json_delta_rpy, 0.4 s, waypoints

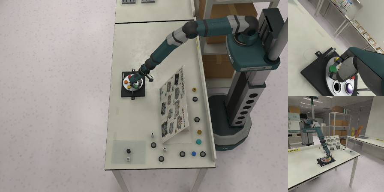R 753 77 943, 0 0 -100, 100 9 0, 12, tips 15 27 124, 15 64 125, 7 44 63. Base. Camera 649 1154 2565, 3 -52 -85, -100 4 -6

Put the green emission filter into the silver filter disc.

{"arm": {"position": {"x": -0.9, "y": -0.3, "z": -2.9}, "grip": 0.00, "thumb": {"thumb_x": 0.3, "thumb_y": 9.4, "thumb_z": -2.3}, "index": {"index_x": 1.8, "index_y": -8.7, "index_z": -2.0}, "middle": {"middle_x": 0.0, "middle_y": 0.1, "middle_z": 0.0}}, "base": {"forward": 0.2, "left": 0.0, "turn_left": 0.0}}
